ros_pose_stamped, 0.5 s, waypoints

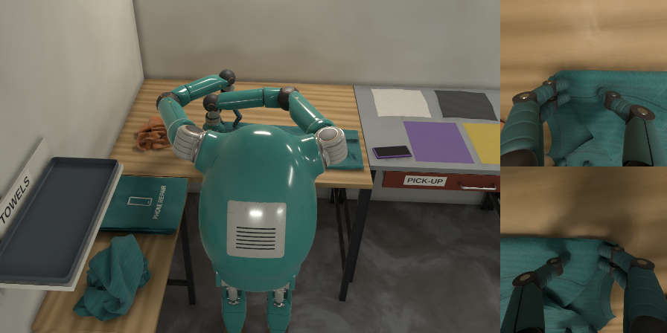R 385 197 821, -1 0 -100, 9 100 0, 40, tips 0 -29 146, 12 28 147, -12 28 146. L 591 158 821, 1 1 -100, -13 -99 -1, 40, tips 0 29 145, 12 -28 146, -12 -28 146. Base. Camera -1245 -33 2074, 77 4 -63, 5 -100 0
right_pose: {position: {x: 0.3849, y: 0.1975, z: 0.8212}, orientation: {x: -0.047, y: -0.999, z: 0.002, w: 0.006}}
right_gripper: {position: 0.0398}
right_thumb: {thumb_x: 0.0000, thumb_y: -0.0291, thumb_z: 0.1455}
right_index: {index_x: 0.0115, index_y: 0.0279, index_z: 0.1465}
right_middle: {middle_x: -0.0115, middle_y: 0.0278, middle_z: 0.1465}
left_pose: {position: {x: 0.5909, y: 0.1585, z: 0.8215}, orientation: {x: -0.998, y: 0.067, z: -0.004, w: 0.003}}
left_gripper: {position: 0.0397}
left_thumb: {thumb_x: 0.0000, thumb_y: 0.0290, thumb_z: 0.1453}
left_index: {index_x: 0.0115, index_y: -0.0279, index_z: 0.1464}
left_middle: {middle_x: -0.0115, middle_y: -0.0277, middle_z: 0.1464}
base: {forward: 0.0000, left: 0.0000, turn_left: 0.000}

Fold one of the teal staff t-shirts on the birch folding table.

right_pose: {position: {x: 0.3846, y: 0.1975, z: 0.8185}, orientation: {x: -0.047, y: -0.999, z: 0.002, w: 0.006}}
right_gripper: {position: 0.0312}
right_thumb: {thumb_x: 0.0000, thumb_y: -0.0241, thumb_z: 0.1455}
right_index: {index_x: 0.0115, index_y: 0.0237, index_z: 0.1463}
right_middle: {middle_x: -0.0115, middle_y: 0.0226, middle_z: 0.1464}
left_pose: {position: {x: 0.5909, y: 0.1585, z: 0.8172}, orientation: {x: -0.998, y: 0.067, z: -0.004, w: 0.003}}
left_gripper: {position: 0.0319}
left_thumb: {thumb_x: 0.0000, thumb_y: 0.0248, thumb_z: 0.1452}
left_index: {index_x: 0.0115, index_y: -0.0238, index_z: 0.1462}
left_middle: {middle_x: -0.0115, middle_y: -0.0227, middle_z: 0.1463}
base: {forward: 0.0001, left: -0.0003, turn_left: 0.000}
